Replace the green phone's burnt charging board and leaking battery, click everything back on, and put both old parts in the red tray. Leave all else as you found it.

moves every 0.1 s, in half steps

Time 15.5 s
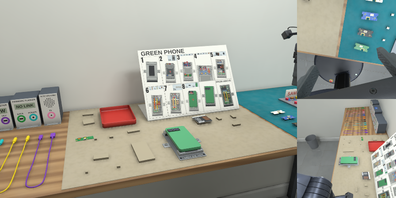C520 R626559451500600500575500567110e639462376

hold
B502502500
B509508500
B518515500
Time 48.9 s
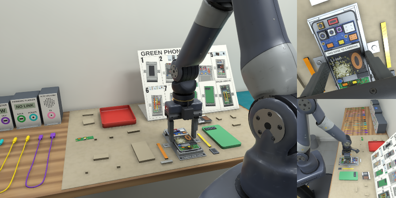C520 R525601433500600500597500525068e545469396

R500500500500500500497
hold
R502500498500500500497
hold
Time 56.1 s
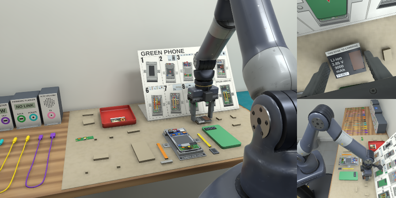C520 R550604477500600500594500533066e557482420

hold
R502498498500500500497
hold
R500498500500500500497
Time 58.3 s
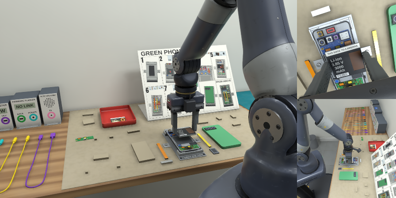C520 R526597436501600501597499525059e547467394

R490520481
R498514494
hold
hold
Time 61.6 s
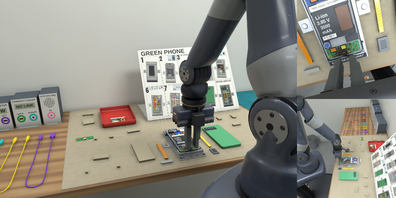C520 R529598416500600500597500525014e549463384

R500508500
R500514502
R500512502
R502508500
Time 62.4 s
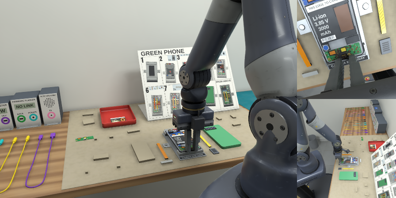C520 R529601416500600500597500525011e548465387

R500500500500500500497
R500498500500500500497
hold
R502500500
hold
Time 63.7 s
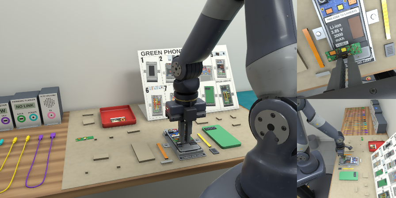C520 R522595422500600500597500525008e548464385

R429494560
R425500562
R423500564
R425498564
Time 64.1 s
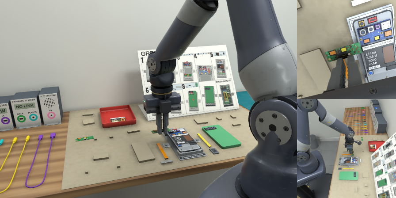C520 R508595434500600500597500525008e539469393

R425498562
R425498562
R425498564
R425498564
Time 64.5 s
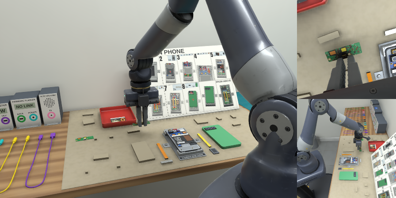C520 R491595448501600500597500525008e530477401

R427500564
R433498570
R438498577
R447498583
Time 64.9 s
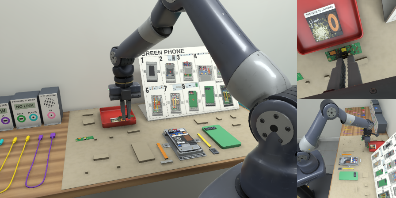C520 R474596466501600499597500525008e521488411

R455498584
R459498588
R461500587
R468510575
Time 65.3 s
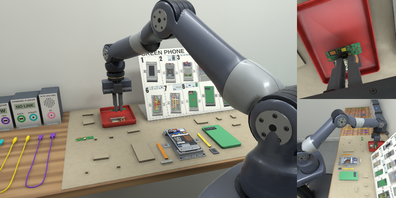C520 R466596483501600499597500525008e515505422

R478518554502502502500
R488512529
hold
hold
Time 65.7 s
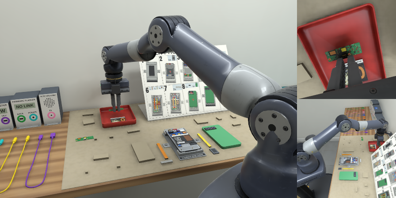C520 R463599490500600500597500524008e513515426

hold
R500514500
R500530500
R502530498
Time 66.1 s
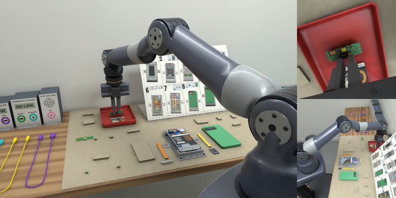C520 R463602491500600500597500524008e513516427

R502518498
R502506500
hold
hold
hold
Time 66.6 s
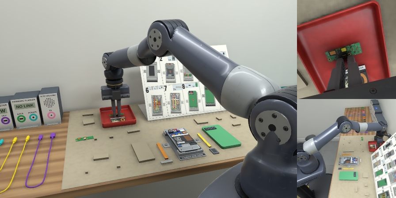C520 R463605490500600500597500524008e512517427

R502498498500500500507
hold
hold
R500498500
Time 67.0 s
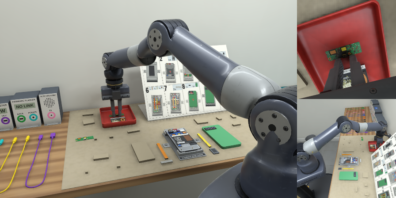C520 R463605490500600500597500524015e512517427

R502492498498500500500
R505482494496500500500
R516478477492500499500
R532486453484500495500
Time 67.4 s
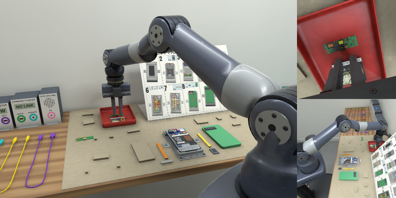C520 R464602488500600497597500524015e513515426

R538496445482500495508
R530502453484500495500
R520504470488500497500
hold
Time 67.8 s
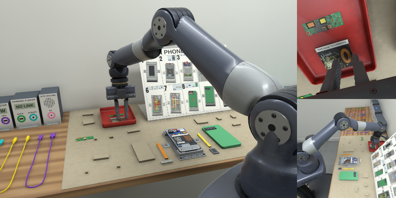C520 R471602478503599484597500524023e515510425

hold
hold
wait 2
R502504500
R502512500
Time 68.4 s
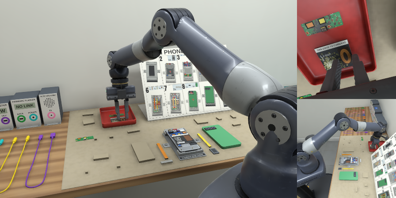C520 R471603479503599484597500524023e515510425

R502512500
R502506500
R502502500
R502502500500500500497
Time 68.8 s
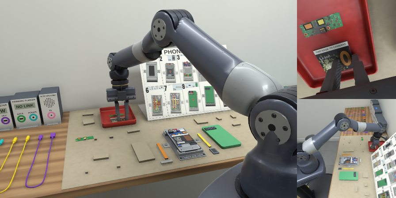C520 R471604479503599484597500524023e515511426

hold
R502502498500500500497
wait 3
R502486498
R503468492
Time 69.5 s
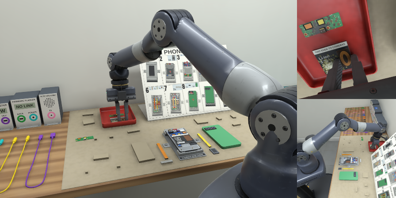C520 R471603479504599484597500524019e515511425

R513458465
R525460434
R537474419
R551492418500498500500
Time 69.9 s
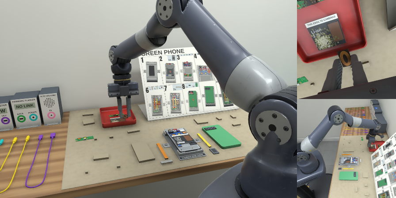C520 R474596469503599485597500524019e519496417

R570498426
R583498437
R592500446
R592500450
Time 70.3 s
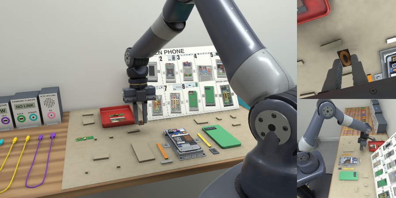C520 R490596454503599485597501525019e529482409

R592498452
R592498452
R590500452
R590500452
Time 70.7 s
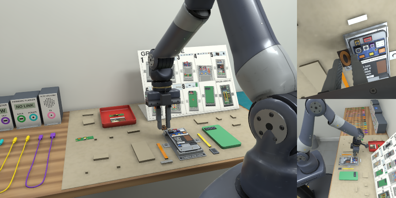C520 R512596442503599485597501525019e539474403

R589502455
R577504462
R552510474
R527514486
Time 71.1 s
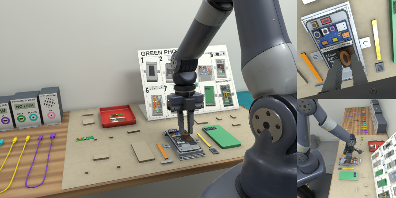C520 R528597433503599484597501525019e547469398

R510510495
R504504498
hold
hold
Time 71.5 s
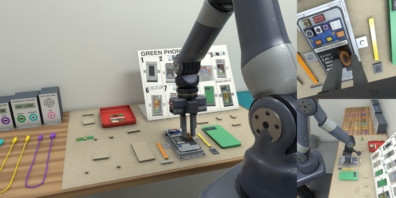C520 R530599432504599484597500525019e547469399

R500502500
R502506500
R502508500
R502508500
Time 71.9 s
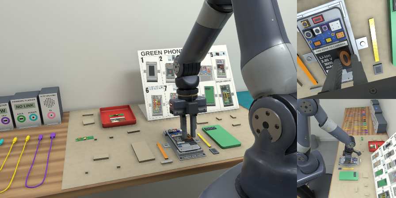C520 R530600433504599484597500525019e547470400

hold
hold
R500500500500500500505
hold
